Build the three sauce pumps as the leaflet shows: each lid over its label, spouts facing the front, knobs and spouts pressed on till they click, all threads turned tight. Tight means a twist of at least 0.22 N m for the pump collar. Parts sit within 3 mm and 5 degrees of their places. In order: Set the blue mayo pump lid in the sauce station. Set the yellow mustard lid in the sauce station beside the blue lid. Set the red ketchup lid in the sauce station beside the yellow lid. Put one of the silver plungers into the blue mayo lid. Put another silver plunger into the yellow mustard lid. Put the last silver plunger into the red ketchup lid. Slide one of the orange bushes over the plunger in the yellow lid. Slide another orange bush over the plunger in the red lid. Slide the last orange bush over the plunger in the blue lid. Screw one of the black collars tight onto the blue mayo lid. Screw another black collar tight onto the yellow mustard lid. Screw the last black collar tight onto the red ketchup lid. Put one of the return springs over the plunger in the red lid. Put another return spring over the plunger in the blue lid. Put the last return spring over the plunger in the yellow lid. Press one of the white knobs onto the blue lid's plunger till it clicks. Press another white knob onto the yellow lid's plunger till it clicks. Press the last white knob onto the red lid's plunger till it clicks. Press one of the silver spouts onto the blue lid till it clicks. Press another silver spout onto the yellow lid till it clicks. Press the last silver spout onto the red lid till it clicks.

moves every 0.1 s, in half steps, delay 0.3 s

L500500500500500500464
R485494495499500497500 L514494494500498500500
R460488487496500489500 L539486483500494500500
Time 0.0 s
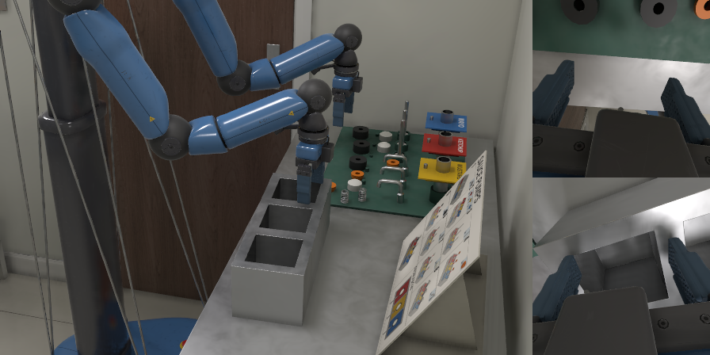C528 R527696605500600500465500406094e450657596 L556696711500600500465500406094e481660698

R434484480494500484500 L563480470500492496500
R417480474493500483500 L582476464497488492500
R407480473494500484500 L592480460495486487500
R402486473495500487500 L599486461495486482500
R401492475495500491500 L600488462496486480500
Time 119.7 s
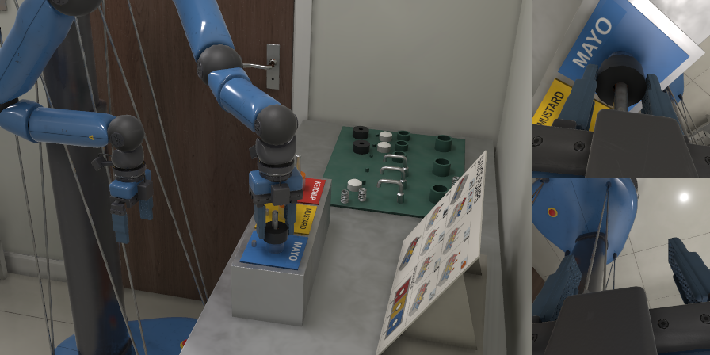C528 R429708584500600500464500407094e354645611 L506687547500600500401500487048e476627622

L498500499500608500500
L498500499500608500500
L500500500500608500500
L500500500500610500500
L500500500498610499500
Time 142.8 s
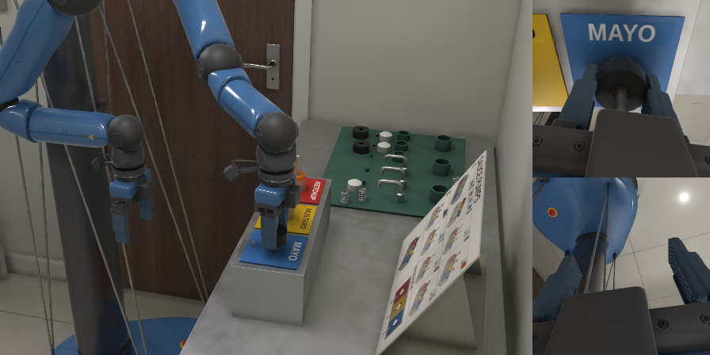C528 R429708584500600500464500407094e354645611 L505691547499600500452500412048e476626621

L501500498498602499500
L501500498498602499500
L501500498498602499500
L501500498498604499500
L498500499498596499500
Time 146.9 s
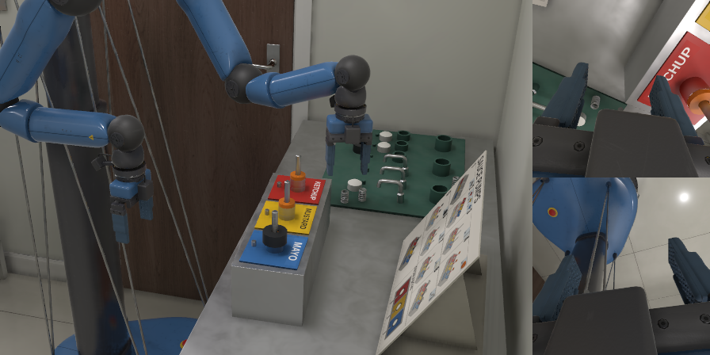C528 R429708584500600500464500407094e354645611 L548685609500600495401500490067e489651659

L529520601504466502500
L527518602504466502500
L527518602504466502500
L527518602504466502500
L524518602502466501500
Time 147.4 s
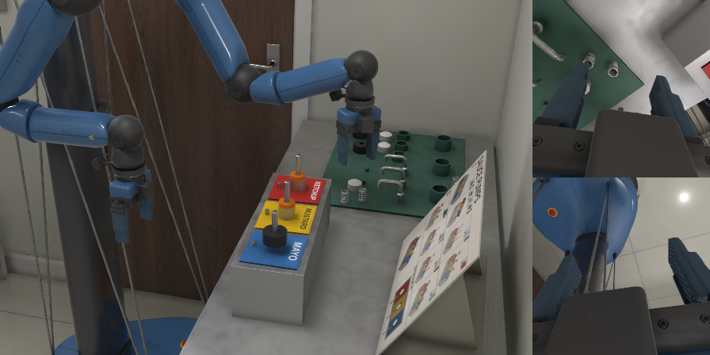C528 R429708584500600500464500407094e354645611 L557691637501600497409500458067e488655672

L521516603502466501500
L519516604502468501500
L517516603502470501500
L515514603502470501500
L517514603503470499500
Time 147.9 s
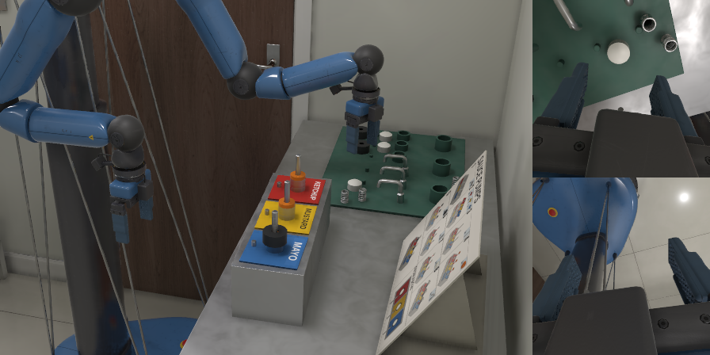C528 R429708584500600500464500407094e354645611 L564696665500600499428499431067e489657683

L514516604503472499500
L512518604502472501500
L512522604500472500500
L512528599501474498500
L510538596501474498500
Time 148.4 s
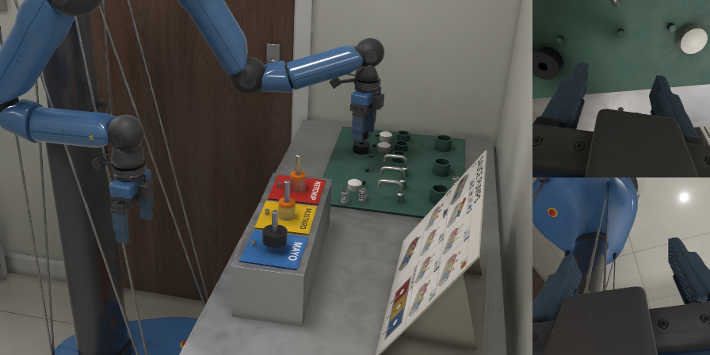C528 R429708584500600500464500407094e354645611 L569700694500600500450500413067e490657693

L508544575500480500500
L505544545500488500500
L501532521
L499514506503498499500
hold
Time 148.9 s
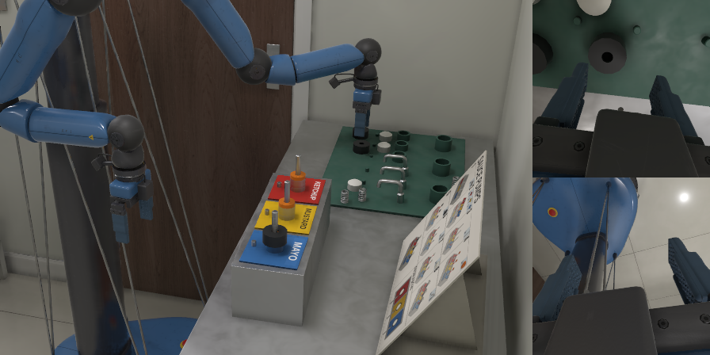C528 R429708584500600500464500407094e354645611 L571708719500600499471499404067e494654703

L501498498
hold
L503510499
L505530498500502500500
L507542499
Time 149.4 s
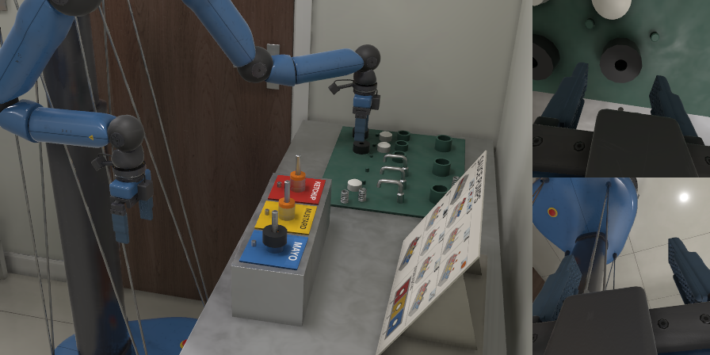C528 R429708584500600500464500407094e354645611 L572714723500600500475500403067e494653704

L504540500
L500530500501500498460
L498516499501500498460
L498504499500500500460
hold
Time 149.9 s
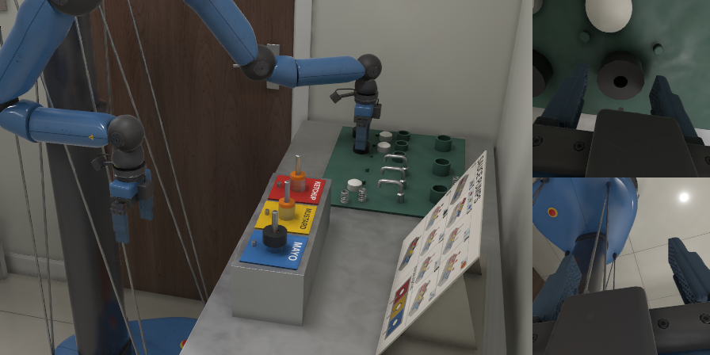C528 R429708584500600500464500407094e354645611 L573721723500600500474500403067e496652704

L500500500
L500500500500500500460
L500500500500500500490
L500500500500500500490
L500500500500500500490
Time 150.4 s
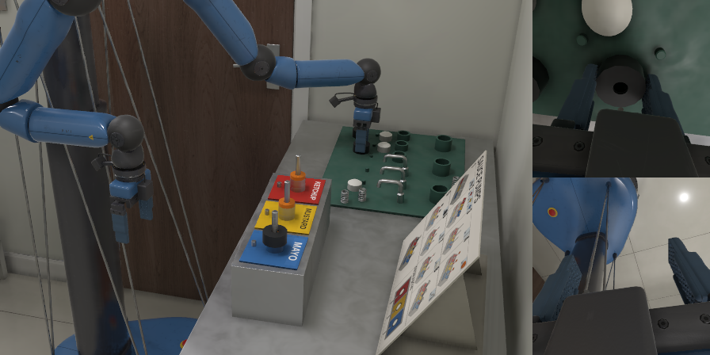C528 R429708584500600500464500407094e354645611 L573724723500600500474500403049e496652704

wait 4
L500486500
L500468496
L499454479
L498446459
L495444436500498500500
L494450415
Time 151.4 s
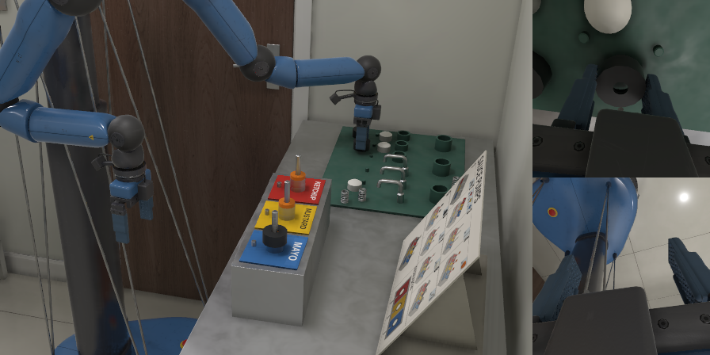C528 R429708584500600500464500407094e354645611 L573720722500600500474500403049e496653704

L495458404500498500500
L494462402498498499500
L492466401498498499500
L490468400
L490472400500498500500
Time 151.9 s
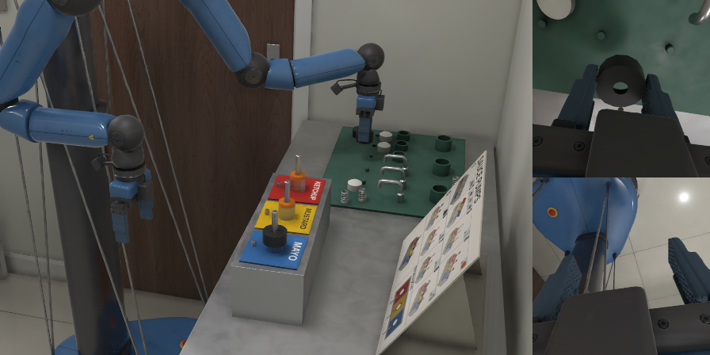C528 R429708584500600500464500407094e354645611 L572706704501600501476501403049e492655696

L488474401498496499500
L486474400
L484474399498498499500
L481476400498498499500
L477478400498496499500
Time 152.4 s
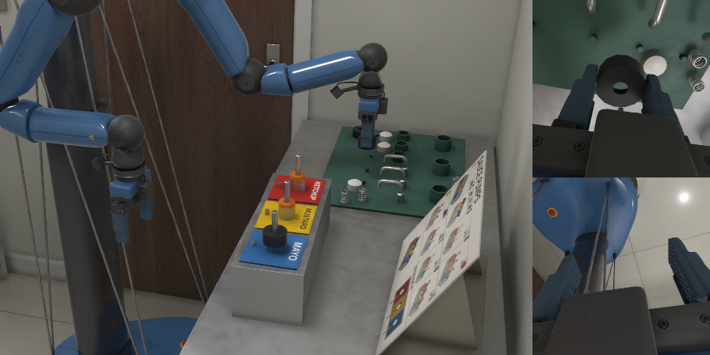C528 R429708584500600500464500407094e354645611 L569698676502600500478501402049e491656686

L474478401
L472478402500498500500
L469480403498498499500
L466482404499496497500
L462482404
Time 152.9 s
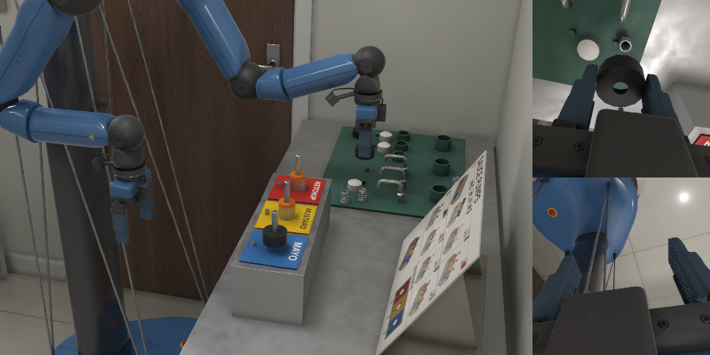C528 R429708584500600500464500407094e354645611 L564692651503600500481500402049e490655676

L459482405498498499500
L458484407498496499500
L458484407
L456482408499498502500
L454480407499498502500
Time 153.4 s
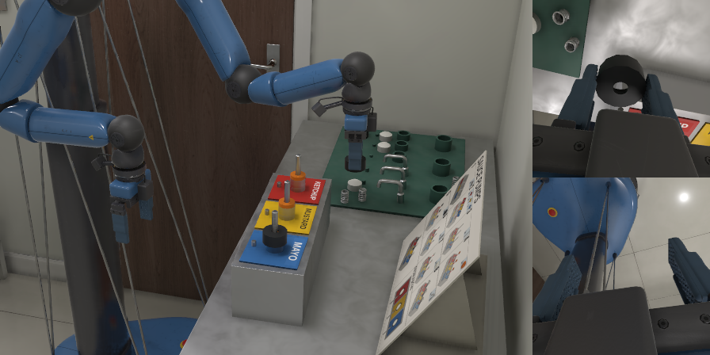C528 R429708584500600500464500407094e354645611 L553686621505600500483500401049e488653664

L450482410500496500500
L449480411
L447478412497498501500
L443478415499496502500
L439476420
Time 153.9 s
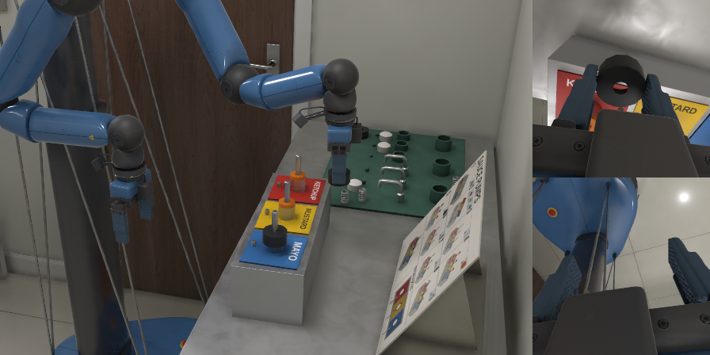C528 R429708584500600500464500407094e354645611 L542682598504600500486501401049e486648651

L435472422499498502500
L432472425
L430470429499498502500
L428468432499496502500
L426468433498496504500
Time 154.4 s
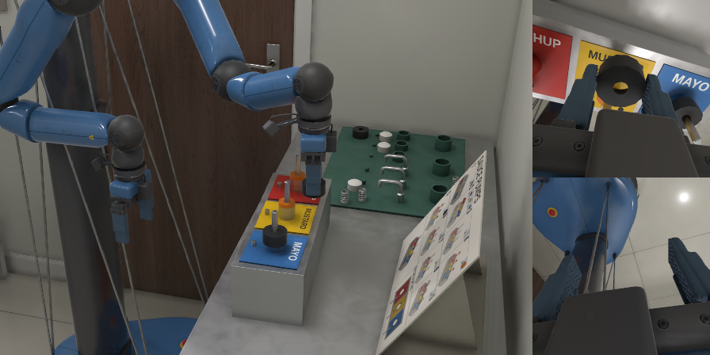C528 R429708584500600500464500407094e354645611 L526676575504600500489501401049e482640637

L424468437500498504500
L426468442501498503500
L440472454499498502500
L457480468
L478490485
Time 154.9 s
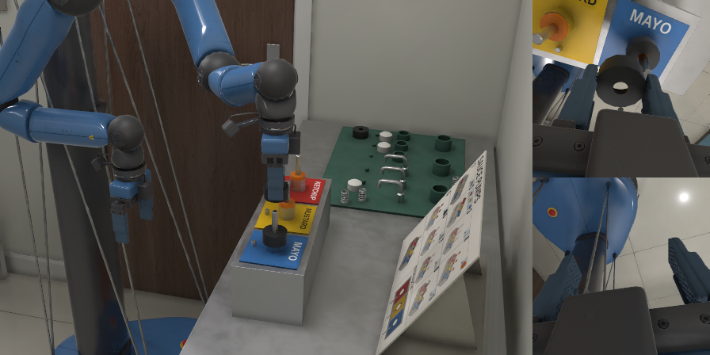C528 R429708584500600500464500407094e354645611 L504667554501600500492500400049e475631625

hold
hold
hold
hold
L498498499500498500500 B500504502
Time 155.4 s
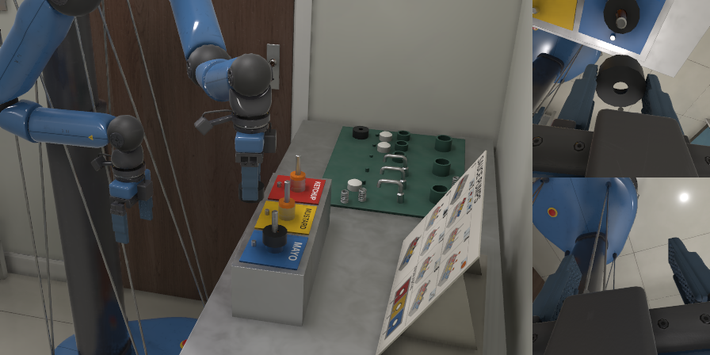C528 R429708584500600500464500407094e354645611 L494663546501600500493500400049e471626619

B500515510
B500529519
B500540526
L509496518 B501544528
B501540525
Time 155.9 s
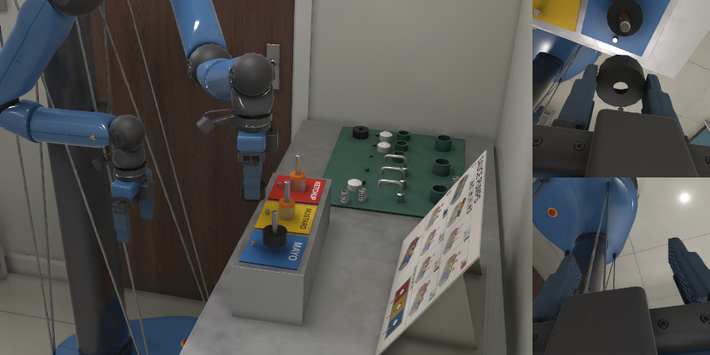C528 R430709586500600500465500406094e355645613 L496663548501600501495501400049e472626623

B500529518
B499513509
hold
hold
hold
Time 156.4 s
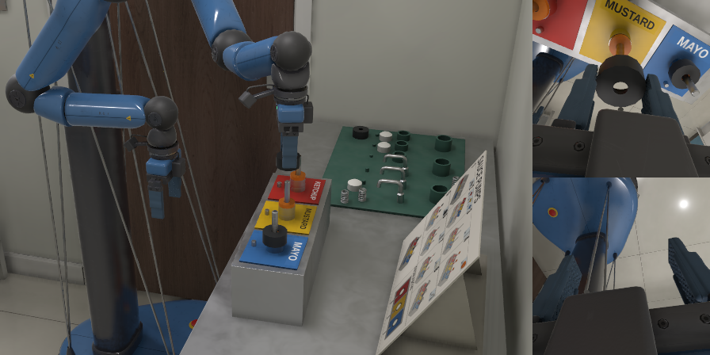C528 R444708610499600499474499403094e366645628 L514662580500600499504499400049e481626648

hold
hold
hold
hold
hold
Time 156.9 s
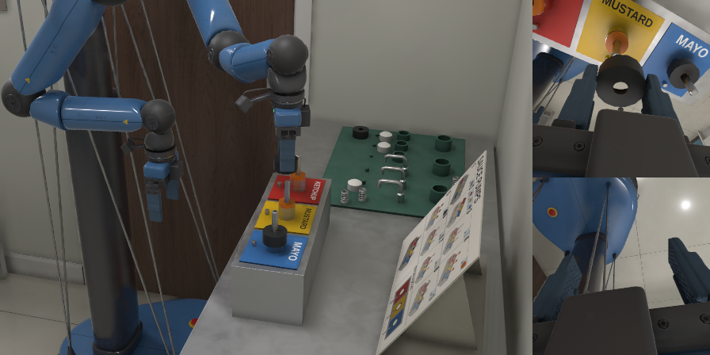C528 R443709607500600500474500403094e366645628 L512663576501600501504501400049e481626648

hold
L498516495 B500500500
L501528498500502500500
L503532504
L501526503
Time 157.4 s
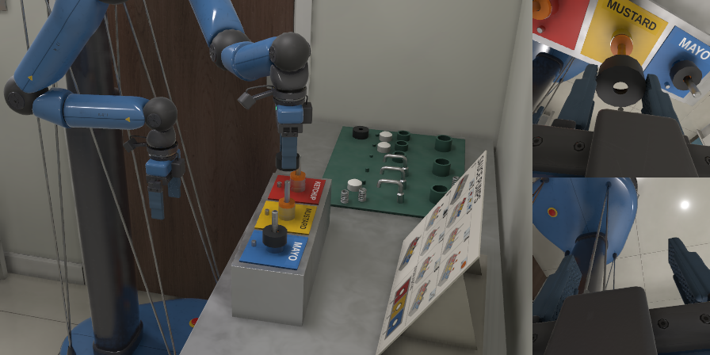C528 R443708609500600500474500403094e366645628 L512663578500600500504500400049e481626649

L498516499
hold
hold
hold
hold
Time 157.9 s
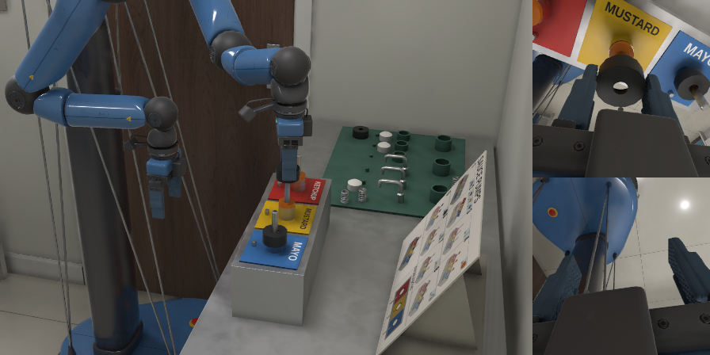C528 R444708609500600500474500403094e366645628 L513670578500600500504500400049e481627650

hold
L503498504
hold
hold
L500500500
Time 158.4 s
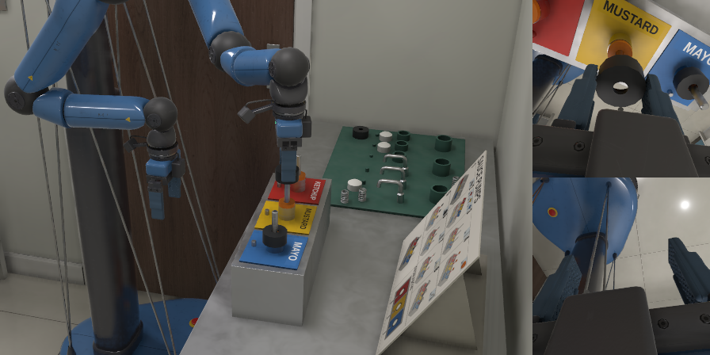C528 R443708609500600500474500403094e366645628 L512670578500600500504500400049e481627649

hold
hold
L501502503
L501506503499500502500
L499512502
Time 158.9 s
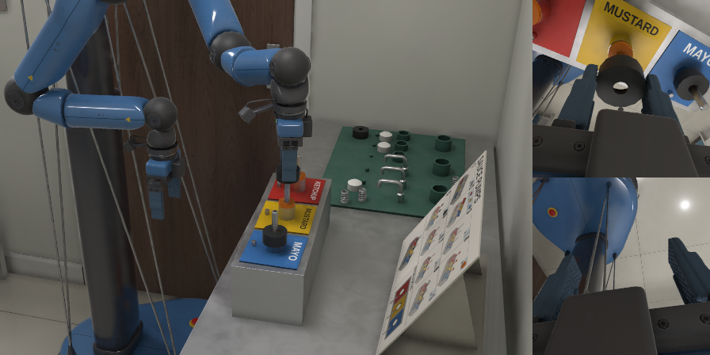C528 R443708609500600500474500403094e366645628 L513670578501600500504500400049e481628650

L499518502
L500526500
L500534500
L500544500
L499550502
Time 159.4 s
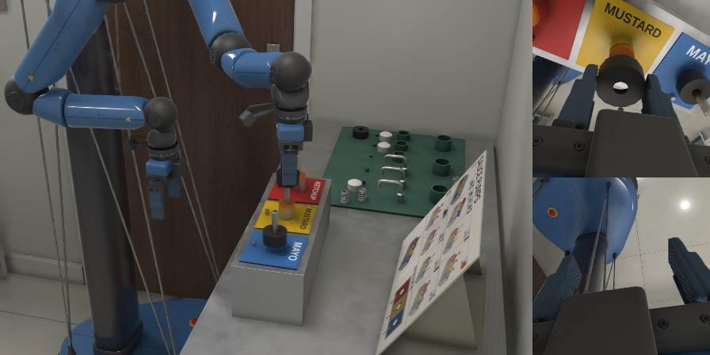C528 R443708609500600500474500403094e366645628 L513672579500600500504500400049e481629650

L499546502
L500534500
L500520500
hold
hold
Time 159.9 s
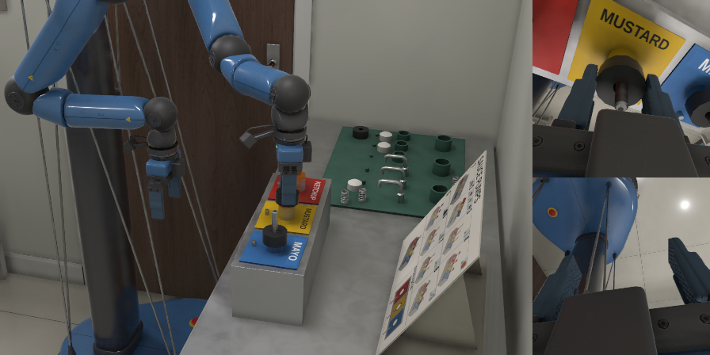C528 R443708609500600500474500403094e366645628 L513685579500600500504500400049e481630652

L500502500500544500500
L500504500500590500500
L500504500500606500500
L500504500500608500500
L500502500499608502500
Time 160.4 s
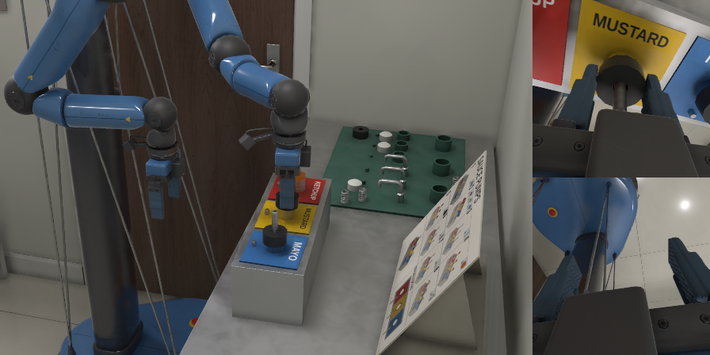C528 R443708609500600500474500403094e366645628 L513686579500600500481500402049e480630652

L500502500499608502500
L500502500500608500500
L500502500500608500500
L500502500499608502500
L500502500500608500500
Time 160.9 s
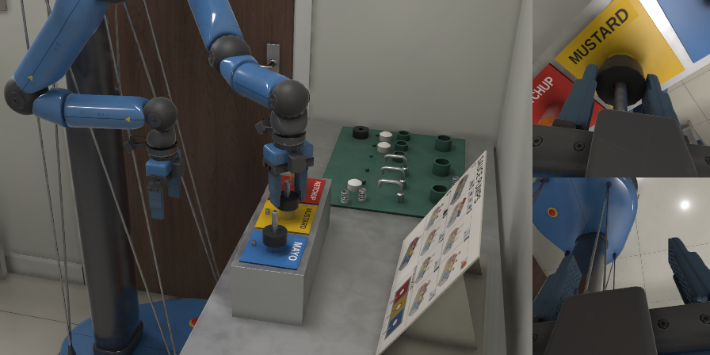C528 R443708609500600500474500403094e366645628 L513687579500600500406500465049e480630652

L500502500500608500500
L500502500499608502500
L501502498500608500500
L501502498500608500500
L500502500500608500500
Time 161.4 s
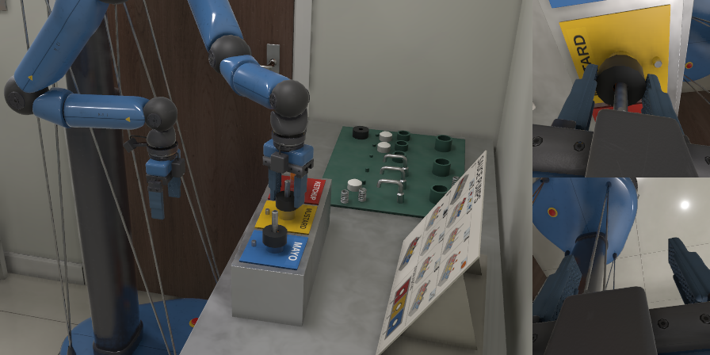C528 R443708609500600500474500403094e366645628 L513687579500600500421500561049e480630652

L502502501500608500500
L500502500500608500500
L500502500500608500500
L501502498500608500500
L501502498500600500500
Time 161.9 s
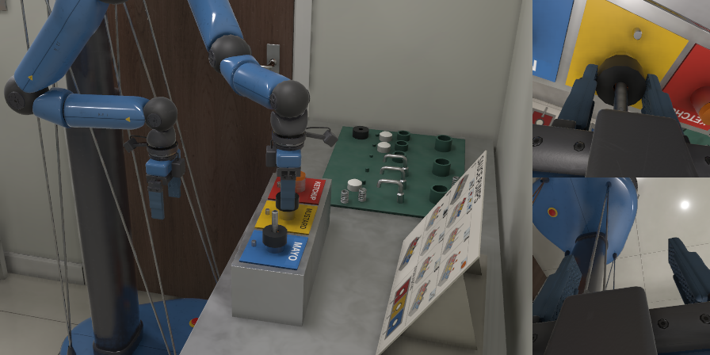C528 R443708609500600500474500403094e366645628 L513687579500600500511500599048e480630652

L501502498500562500500
L501502498500522500500
hold
hold
L501502498500500500512
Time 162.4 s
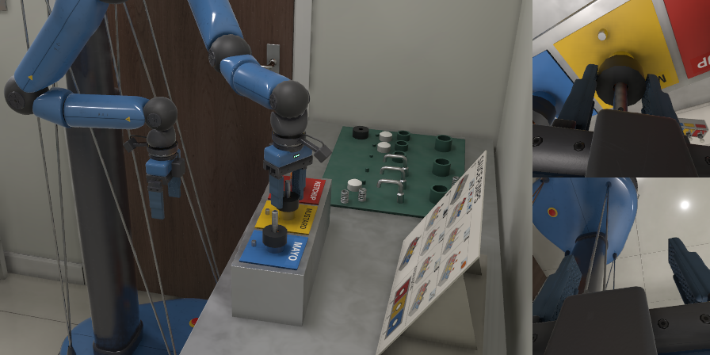C528 R443708609500600500474500403094e366645628 L513687579500600500578500562048e480630651

hold
hold
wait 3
L500498500500492500500
L499498502500454500500
L499498502500414500500
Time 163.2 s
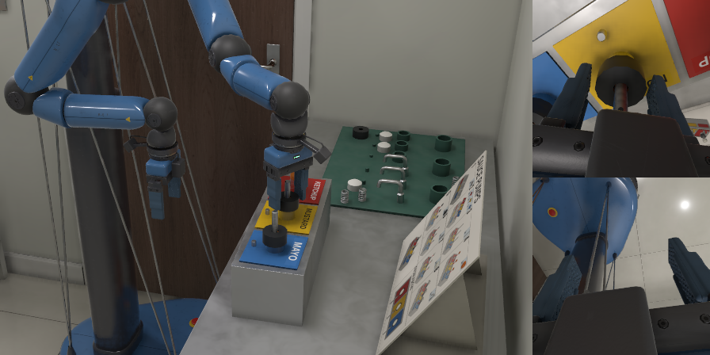C528 R443708609500600500474500403094e366645628 L513688578500600500579500562060e480630651

L500500500500396500500
L500502500500392500500
L500502500500390500500
L500500500500392500500
L500500500500392500500
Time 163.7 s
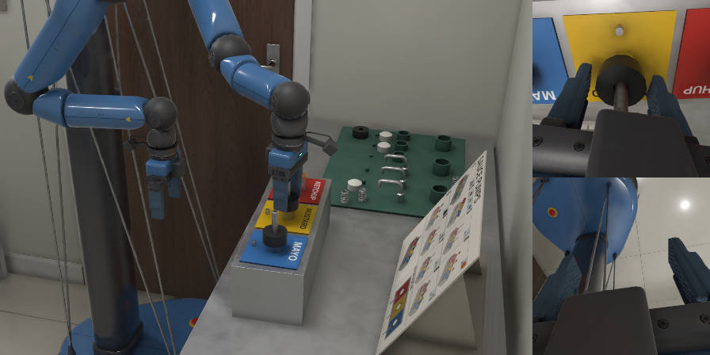C528 R443708609500600500474500403094e366645628 L513687579500600500535500594060e481630651

L500500500500392500500
L500502500500392500500
L500502500500392500500
L500502500500392500500
L500500500500392500500
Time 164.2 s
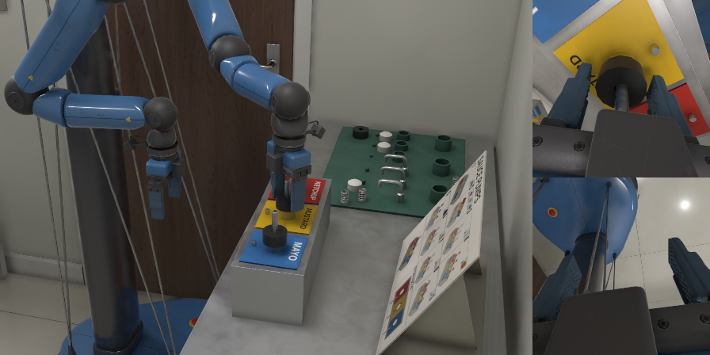C528 R443708609500600500474500403094e366645628 L513688578500600500437500578060e480630652

L500500500500392500500
L499500502499392502500
L500500500499392502500
L500502500502392501500
L500502500502392501500
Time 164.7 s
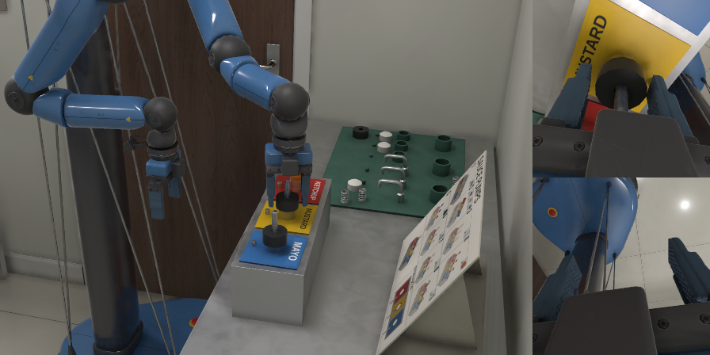C528 R443708609500600500474500403094e366645628 L513688578500600500401500486060e480631652

L500500500500392500500
L500500500500392500500
L500500500500392500500
L500500500500392500500
L500500500500392500500
